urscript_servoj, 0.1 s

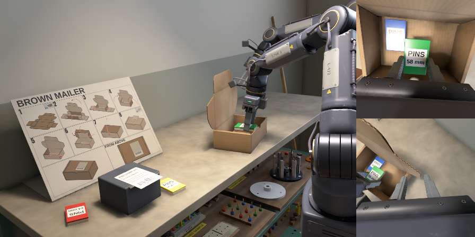R joints -21 14 -26 90 18 55 -63, 530 -197 1033, 39 43 -81, 74 -67 0, 36. L joints -77 50 -54 92 18 58 33, 427 -53 916, 17 3 -99, 18 -98 0, 49. Torso joints 422. Base. Camera -99 1005 1297, 61 -74 -28, -78 -62 -5
servoj([-0.3637, 0.2476, -0.4554, 1.5712, 0.3193, 0.9627, -1.1012]) # right
rq_move(171) # right
servoj([-1.3393, 0.8813, -0.9358, 1.6095, 0.3079, 1.0147, 0.5708]) # left
rq_move(141) # left
set_torso([0.422])
set_base([0.000, 0.000, 0.0000])

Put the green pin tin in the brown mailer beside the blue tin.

servoj([-1.3097, 0.9283, -0.8894, 1.6672, 0.3393, 0.9036, 0.5599]) # left
rq_move(154) # left
set_base([0.000, 0.000, -0.0002])
